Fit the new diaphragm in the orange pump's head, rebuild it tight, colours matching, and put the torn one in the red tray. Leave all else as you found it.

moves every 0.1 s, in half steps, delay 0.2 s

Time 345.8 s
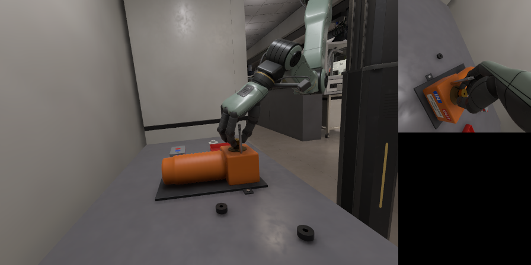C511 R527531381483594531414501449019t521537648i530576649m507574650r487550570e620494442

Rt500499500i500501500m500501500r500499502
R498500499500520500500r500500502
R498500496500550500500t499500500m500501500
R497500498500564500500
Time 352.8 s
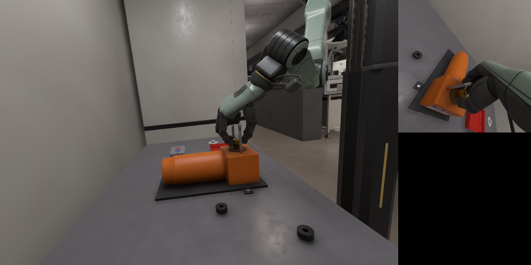C511 R527530380500594535400501497019t521537648i530576649m508575650r487549576e614490432

R504498505497430501500r500501497
R504498505500434500500t500519494i498490497m499489495
R502498504500458500500t500508498i499496499m500496498r499500500
Rt500499500i500500499m501500500r500499502
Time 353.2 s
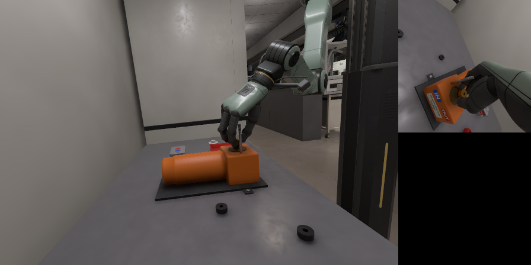C511 R527530381481594529417501444019t521537648i531575650m507574650r487549572e621495444

R499500502498520499500i500501500m501501500
R498500499500548500500t499499500m500501500
R497500498500558500500
R495500497500560500500
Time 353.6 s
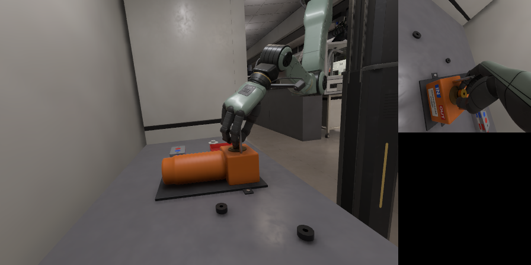C511 R527530381481594529418501443023t522535648i531577649m508576650r487549573e620494442

R495500497500562500500i500499499m500499499
R497500498502560501500t498499500i500501500m500498499r500500507
R498498499502540501500t499503499i500499500r500500506
R500498500500512500500t500513497i499495499m500494498r500500502
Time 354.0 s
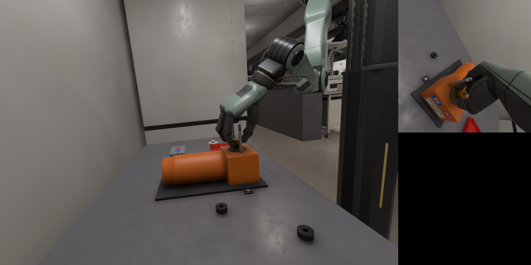C511 R527530381496594534401500487023t521534648i531577649m508576650r487549573e613490432

R502500501500478500500t502522494i499490497m500490496r500500496
R503500502500452500500r500500496
R505498503500440500500t502522493i499490497m500490496r500500497
R503500502500438500500t501522492m499489495r500500497
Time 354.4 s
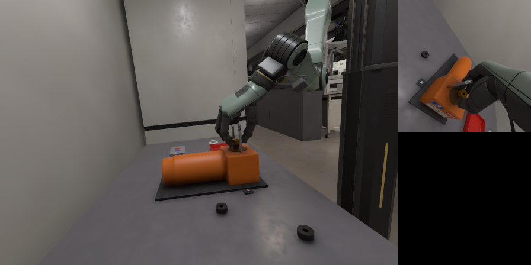C511 R527530381496594534401500486019t520536648i531576649m508574649r487548576e615491434

R503500502500438500500t501522493i498489497r500500497
R504500505498440499500t501519494i498491497m499490496
R502500504498462499500t501508498i499496499m500496499r500500501
R499500502497488498500t501500500i501500500m501500500r500500502
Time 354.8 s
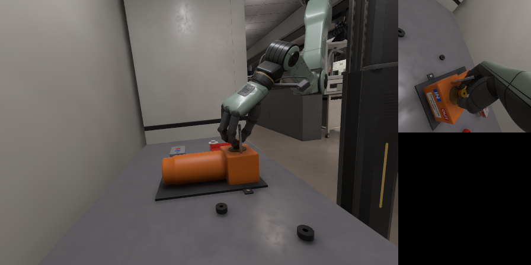C511 R527530381481594529418501443019t520537648i531576649m508574649r487548572e621495444

R498498503486508489500t500499500i501500500m501501500
R497496505473520479500i500501500
R493496507465526476500
R493496507464526475500t499501500r500500506
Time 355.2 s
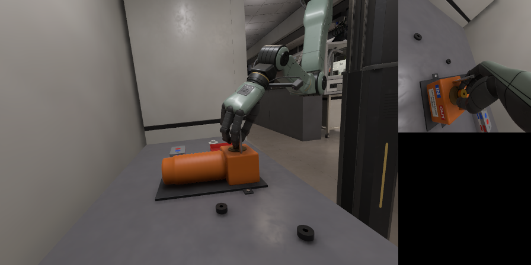C511 R527530381484597520422501438022t521535648i532577649m508576650r487548574e620495446

R496498507476516482500t500511498i499495499m499495498r500500504
R499498502492504495500t501520495i498491498m499491497r500501500
R501500498500484500500t502524492i498489497m499488495r500500496
R500500500500466500500t502521493m500489496
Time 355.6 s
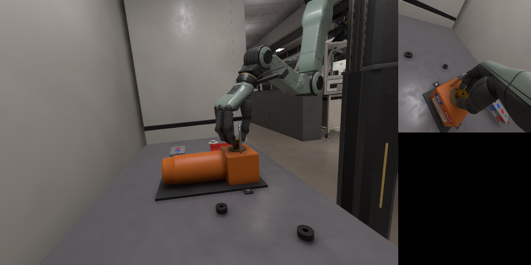C511 R527530381501600500414501450020t520537648i531577649m508576649r487548578e619495448

R499498502500458500500r500500497
R499494502500460500500t502523493i498488497m500488496r500500497
R500494500500472500500t502523492r500501497
R500496500r500501497
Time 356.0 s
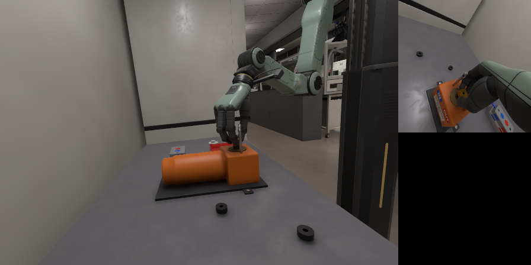C511 R527529382500600501429501430019t520538648i531576649m508575649r487549573e616494448

R501498498498498499500t502521492i499489496m499489495r500501497
R500498500t502520494i499490497m499490496
R500498500500500500500t502519494r500501498
Rm500491496
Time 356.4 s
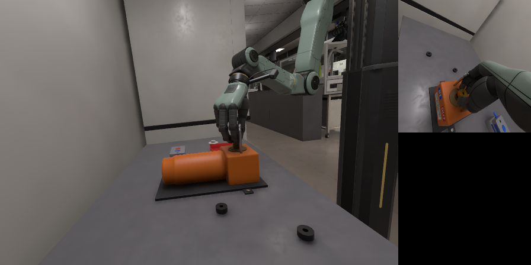C511 R527529381500600500435500424018t520538648i531576650m508575650r487550569e615494448

R500500500r499502499
Rt501518494i498491497
hold
R502502501
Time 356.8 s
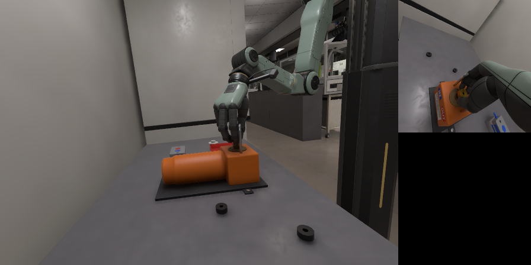C511 R527529381500600500435500424018t520538648i531576650m508574649r486552568e615494448

hold
R500500500t502521493i498490497
hold
hold
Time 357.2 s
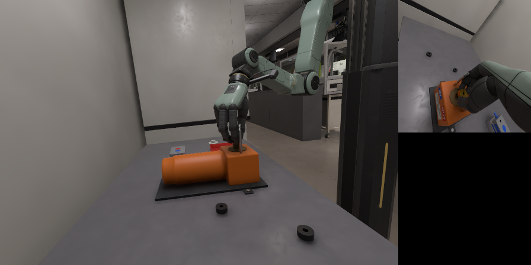C511 R527529381500600500435500424018t520538648i531576650m508574649r486552568e615494448

R500480500
R500460500
R500450500
R502446501
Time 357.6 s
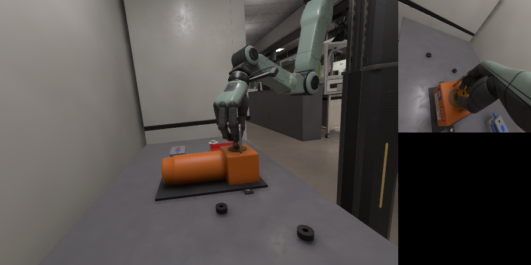C511 R527525381500600500435500424019t520538648i530576650m508575649r486552568e614494448

R500444500
R499444497
R500440488
R501440475t502522493i499489497m500489496
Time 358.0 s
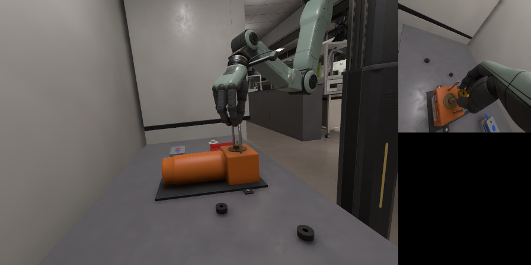C511 R527513381500600500435500424019t520538648i530576650m508575649r486552568e610492445

R505470451500502500500t502523492i499488496
R508502427500506500500
R510528416500506500500
R511544415500504500500
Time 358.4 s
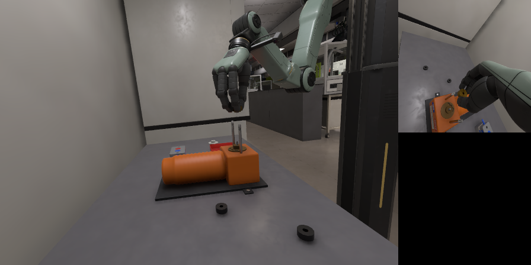C511 R528506371500600501434500425018t520538648i531576649m508575650r486552568e606490439

R509558421500504500500
R508566427499504502500
R507574436497504501500
R506582445497504501500
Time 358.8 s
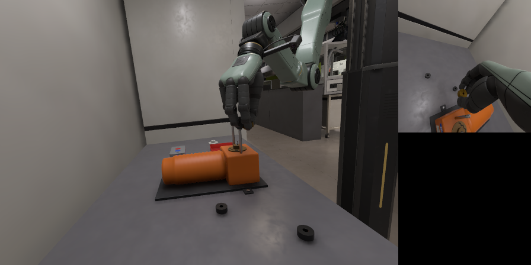C511 R529518353500600501431501427018t520538648i532576649m508575650r486552568e607488432

R505588454499504502500
R505592465
R503596476
R502596485
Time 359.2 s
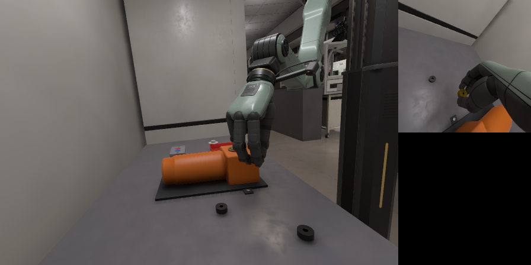C511 R531537342501600502430502429018t520538648i532576649m508575650r486552568e607487428

R501582494497502501500
R500564500
R499542502
R501524503499500502500t502517495i498491498m500492497
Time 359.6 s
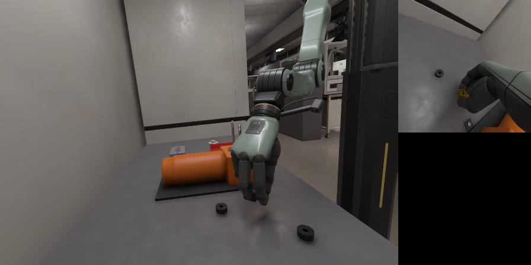C511 R531555340501600501429501429018t520538648i532576649m508575650r486552568e607486427

R502510501t501506499i499497499m500497499
Rt500499500i500501500m500501500
hold
Ri500501500m500501500
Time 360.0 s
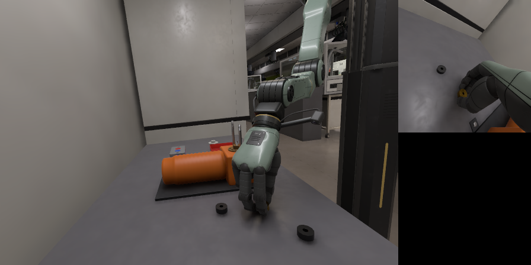C511 R531558340500600501429500429020t520536649i531576650m508575650r486552568e607486427

Rt500500499i500501500m500501500
Ri500501500m500501500
R499498502t500495500i500505500m500506500r500499501
Rt500493501i500508500m500509500r500498505
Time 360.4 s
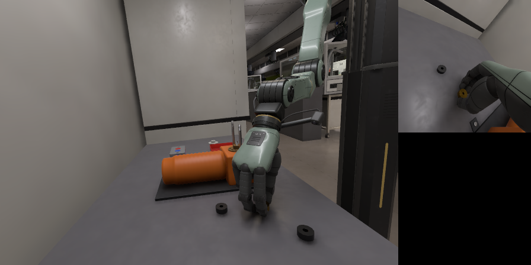C511 R531558340500600501429500429023t520535648i532578650m508577650r486552568e607486427

R498498499i499506500m500506500r501497508
Ri499502500r501497508
R500498500t500499500r500499506
Rr500500504
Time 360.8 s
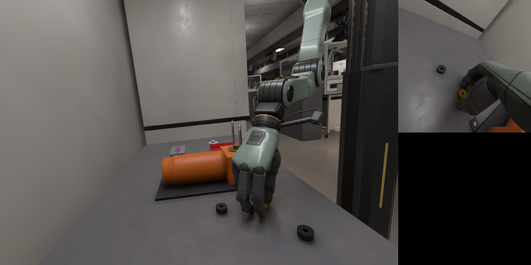C511 R531557340500600501429500429037t520529649i531585650m508584650r487549575e607486427

R500496500
R500480500
R500458500r500500501
R500436504
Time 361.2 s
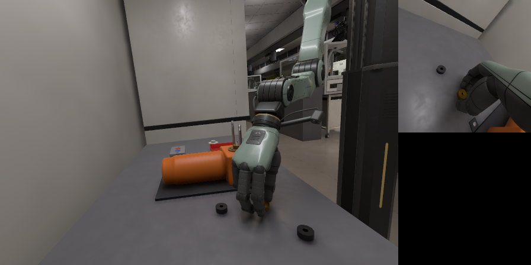C511 R531555340500600500429500429036t520529649i531584650m508584650r487549579e607486427

R501418510
R499406521500502500500
R496404533
R495408546501502498500
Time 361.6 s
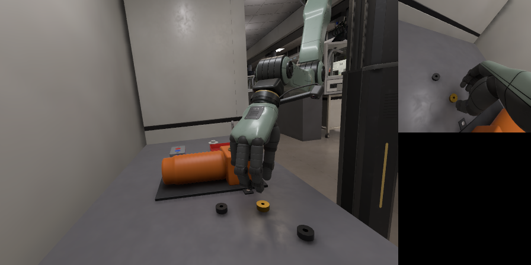C511 R531538342499600500429500430036t520529649i531584650m508584650r487549580e608488429

R493414557501504498500t500501500i500499500m500498500
R491422570501504498500t500503500i500496500m500496500
R491430579503504499500t500504499i500499500m500498499r500500499
R491436586503506499500t500501500m500499500r500499500
